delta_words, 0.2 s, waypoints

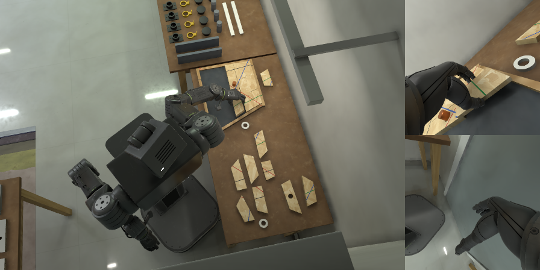R -277 1552 136, -21 95 24, 62 32 -72, 81, tips 13 -10 103, 18 89 104, 3 90 105, -11 90 102, -24 88 86. L 147 1590 830, 26 96 5, -95 27 -18, 43, tips 13 -11 105, 20 -66 105, 6 -67 105, -8 -35 47, -18 -35 43. Base. Camera 1645, -2 93 38, 100 3 0

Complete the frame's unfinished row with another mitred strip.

Ri500500500m500500500r500500500 L right 2 near 1 tipaway 0 close 15t502463489i498518496m499520494r500500500l500500500 B500500500
